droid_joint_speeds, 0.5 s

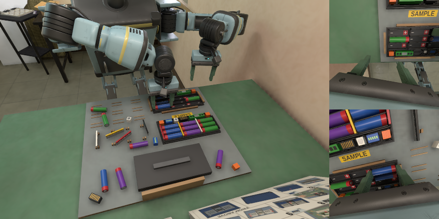R joints 145 -8 -115 82 -61 68 83, 462 98 41, 0 0 -100, -7 -100 0, 64. L joints 123 68 -78 127 99 -100 -138, 404 300 97, 0 0 -100, -31 -95 0, 75. Torso joints 343. Base. Camera 970 -78 546, -66 24 -71, 32 95 3

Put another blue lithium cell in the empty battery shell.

[-0.01, 0.00, -0.01, 0.00, -0.01, -0.01, 0.00, 0.37, 0.00, 0.00, 0.00, 0.00, 0.00, 0.00, 0.00, 0.32, 0.000, 0.000, 0.000, 0.000]
